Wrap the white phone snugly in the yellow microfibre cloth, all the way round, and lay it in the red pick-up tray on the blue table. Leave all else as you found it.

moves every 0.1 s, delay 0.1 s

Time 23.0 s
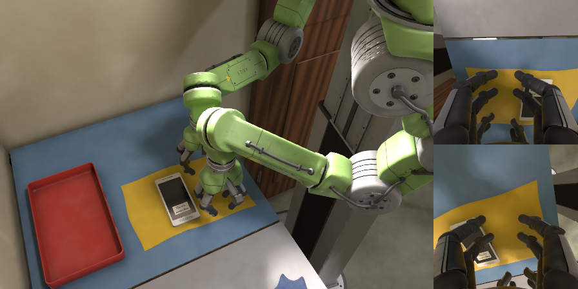C549 R492691402499600500599501513052t518460647i518528647m482527647r482472647e542636460 L503688372500600499408500461028t518522647i518478647m482478647r482522647e574644353

R510501512500482499500t500512500i500496500m500496500r500505500 L512508523
R509501511501484500500t500512500m500498500 L510507520
R506501508501489500500t500503500i500494499m500493499r500506499 L507505514
Rt500510497i500482494m500482494r500518494 L504502507
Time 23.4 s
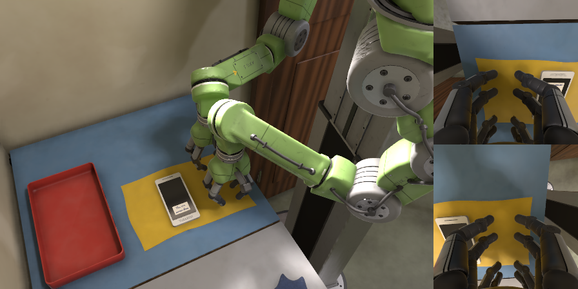C549 R497692407500600500592500538031t518475647i518522646m482522647r482478646e547633466 L508692381500600499408500461028t518522647i518478647m482478647r482522647e576647350

R501500500500499500500t500503500i500499500m500501500r500499500
Rt500509498i500492498m500493498r500507498
Rt500499501i500509503m500510503r500491503
Rt500498501r500494502
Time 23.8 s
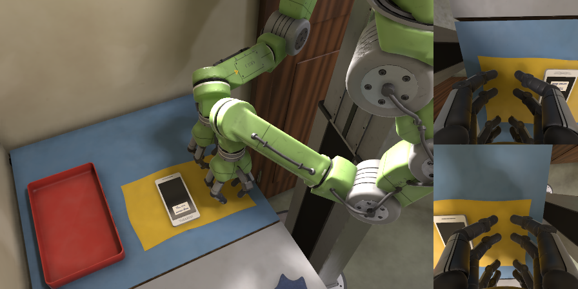C549 R497692407500600500592500539017t518481645i518514645m482515645r482485645e547633466 L508692381500600500408500461028t518522647i518478647m482478647r482522647e576647350

R500500500 L500500500
R499505501i500504501 L499505500
R498509501 L498510500
R498512501e500510499 L498512500e500502500
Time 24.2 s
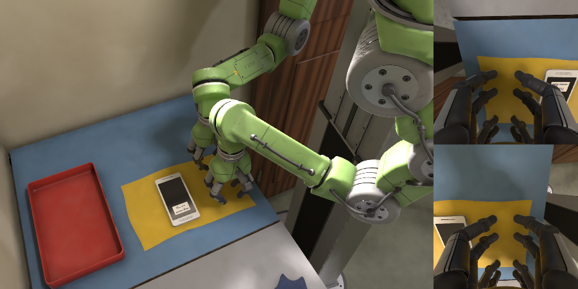C549 R497694408500600500592500539028t518478647i518522647m482522647r482478647e547634466 L508694381500600500408500461028t518522647i518478647m482478647r482522647e575648350

R497512500 L498512500
R497512501 L498511500
R498510501e501509499 L498510500e500501500
R499506500 L499507501
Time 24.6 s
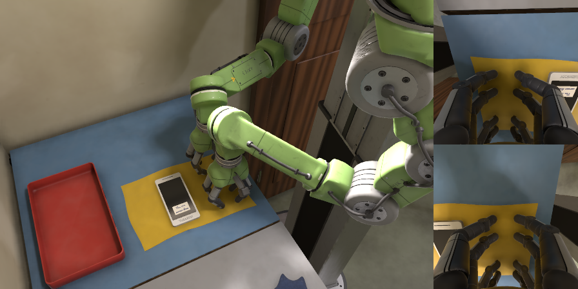C549 R495698408500600500592500539028t518478647i518522647m482522647r482478647e547637465 L507698381500600500408500461028t518522647i518478647m482478647r482522647e575648350

Rt500503500i500497500m500497500r500503500 Lt500497500i500503500m500503500r500497500
R500502500t500505500i500495500m500495500r500505500 L499502499t500495500i500505500m500505500r500495500
R498502500t500505500 L498502498
R497502499t500505500i500495500m500495500r500505500 L498502498t500495500i500505500m500505500r500495500
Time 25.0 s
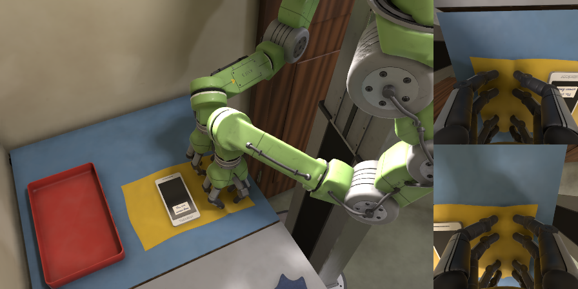C549 R495699408500600500592500539022t518481647i518519647m482519646r482481647e547639465 L506699382500600500408500461022t518519647i518481646m482481646r482519647e575648350

R498502499t500505500i500495500m500495500r500505500 L498502498t500495500i500504500m500505500r500495500
R498502499500500500500t500505500i500495500r500505500 L498502498t500495500i500504500r500495500
R498502500t500505500i500495500m500496500r500505500 L498502499t500495500i500504500m500505500r500495500
R498502500t500505500i500495500m500496500r500505500 L499502499t500495500i500504500m500505500r500495500
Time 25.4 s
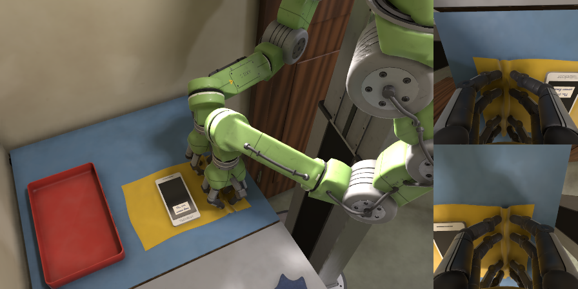C549 R494699407500600500592500539010t518487647i518514646m482514646r482487646e546639464 L505699381500600500408500461012t518513647i518486646m482486646r482514646e575648351

R499502500t500505500i500496500m500496500r500505500 L499502499t500495500i500504500r500495500
R499502500t500505500i500496500m500496500r500505500 L498502499t500495500i500504500m500505500r500495500
R499502500t500505500i500496500m500496500r500505500 L498502499t500495500i500504500m500504500r500495500
R499502500t500505500i500496500m500496500r500505500 Lt500495500i500504500m500504500r500495500
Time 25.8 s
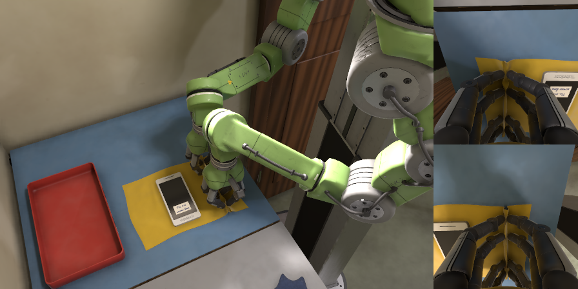C549 R493699407500600500592501539000t518493647i518509646m482509646r482492646e546639463 L504699381500600500408500461001t518508646i518490646m482491646r482508646e574648351

Rt500505500i500495500m500495500r500505500 Lt500495500i500504500m500505500r500495500
Rt500502500i500499500r500506500 Lt500494500i500505500m500506500r500494500
Rt500501499i500499499m500493499r500507499 L501503499t500499499i500506499m500502499r500493499
Rt500508496i500489495m500490495r500510495 Lt500497499i500503499m500504499r500496499
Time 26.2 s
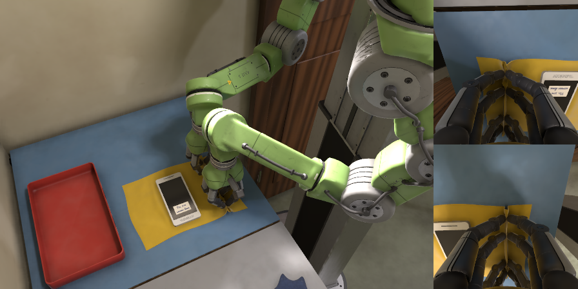C549 R493698407499600500592501539000t518494648i518510648m482509648r482493648e545639463 L504698381499600500408499461000t518506648i518491648m482491648r482507648e574648351

Rt500518490i500475487m500475486r500524486 Lt500486493i500518491m500519491r500482491
Rt500527484i500463477m500463476r500536475 Lt500476487i500530482m500532481r500469481
Rt500529482i500461474m500461473r500539472 Lt500470481i500539473m500541472r500460471
hold
Rr500538473
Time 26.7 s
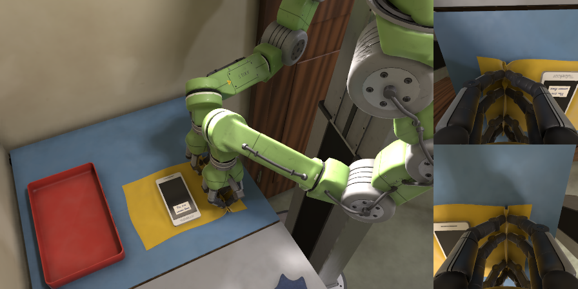C549 R493698407500600500592501539000t518495647i518509647m482509647r482494647e545639463 L504698381500600500408500461000t518504647i518492647m482492647r482506647e574648351

Lr500461472
Li500536475
hold
hold
Lt500475483
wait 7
R497493499 L497494498
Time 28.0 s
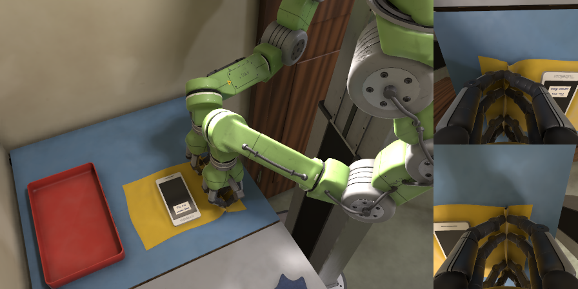C549 R493698407499600500592501539000t518494647i518508646m482509647r482494647e545639463 L504698381500600500408500461000t518502646i518493647m482492647r482506647e574648351

R493484497e495502493 L493484496
R485475493 L485476493
R478474490 L479474490
R472479487 L472478487
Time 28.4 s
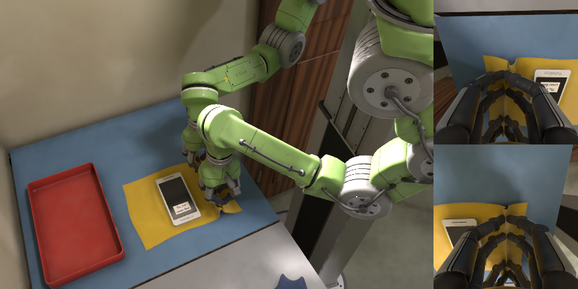C549 R490693405500600500592500539000t518494647i518508646m482509647r482494647e543639460 L501693379500600500408500461000t518502646i518493647m482492647r482506647e571646353

R468486485 L467486486
R465495485 L465496485
R465503485 L466504485
R471512487 L471511487
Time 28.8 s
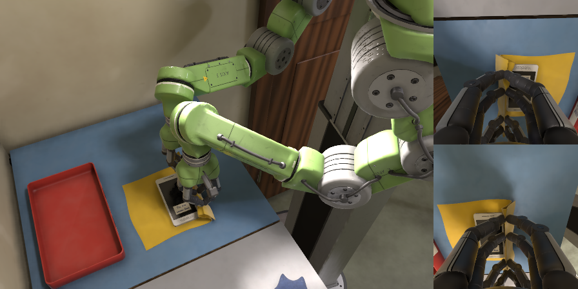C549 R475687399500600500592500539000t518494647i518508646m482509647r482494647e530638448 L486687373500600500408501461000t518502646i518493647m482492647r482506647e557644357

R478516490 L478515490
R487518493 L487517493
R493516496m500462474 L493516496t500475484m500539473r500462473
R498510499t500519488i500473484m500472483r500527483 L498510499t500485490i500526483m500529482r500473482
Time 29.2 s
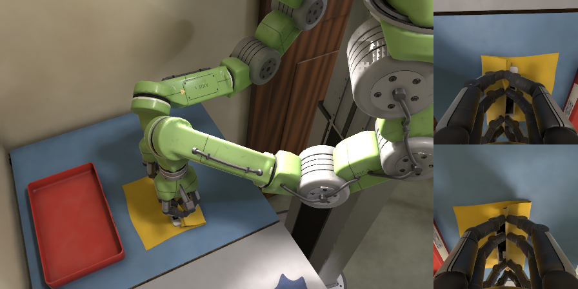C549 R466693396501600501592499539000t518494647i518508646m482509647r482494647e525639444 L477693369501600500408501461000t518502646i518493647m482492647r482506647e552646358

Rt500499496i500495495m500494495r500504495 Lt500504497i500504495m500506494r500496494
Rt500485499i500512500m500511499r500486499 Lt500518501i500487500m500488499r500514499
Rt500484500i500516501m500514500r500484500 Lt500518501i500485501m500485500r500516500
Rt500484501i500517502m500517501r500482501 Lm500483501r500518501
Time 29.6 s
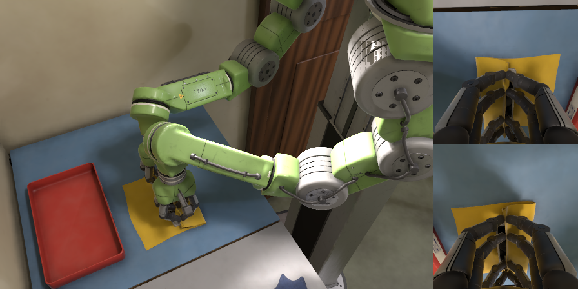C549 R465695395500600500592500539008t518487646i518511645m482511645r482489645e525641443 L477695369500600500408500461007t518512646i518489645m482489645r482511645e551647358

Rt500494501i500508501m500508501r500491501 Li500492501m500492501r500509501
Rt500499500i500502500m500502500r500498500 Lm500498500r500502500
Rt500502500
Ri500499500
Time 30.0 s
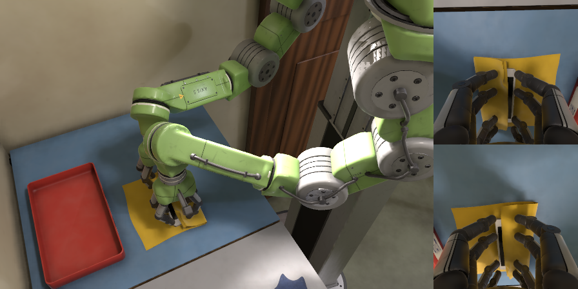C549 R465695395500600500592500539030t518477647i518523646m482523646r482477646e525641444 L477695369500600500408500461028t518522647i518478647m482477646r482523646e551647358

hold
hold
R499491499 L499491499
R495483497 L495483497
R486483494 L487483494
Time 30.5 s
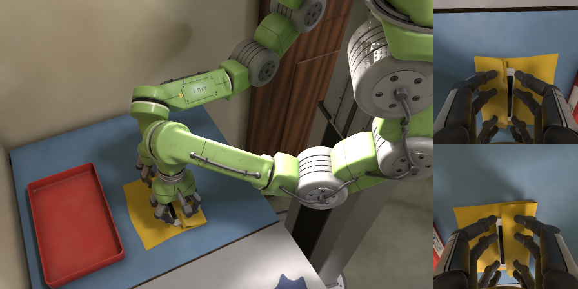C549 R464692395500600500592500539028t518478647i518522646m482523646r482478646e524639443 L476692368500600500408500461028t518522647i518478647m482478646r482522646e550645358

R478490490 L478490490
R471498486 L470498487
R469504486 L468504485
R474505488 L474505488
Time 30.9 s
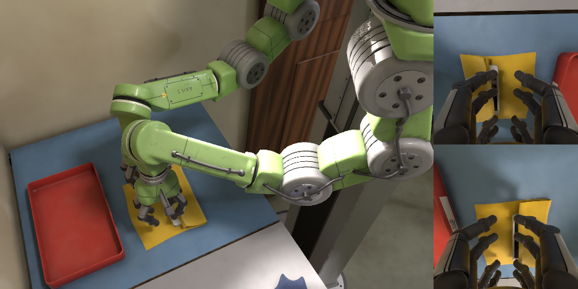C549 R453691390500600500592499539028t518478647i518522646m482523646r482478646e514637436 L464691364501600500408501461028t518522647i518478647m482478646r482522646e539643358

R482504492 L483504492
R493501497 L493501497
R500499500 L499499499
hold
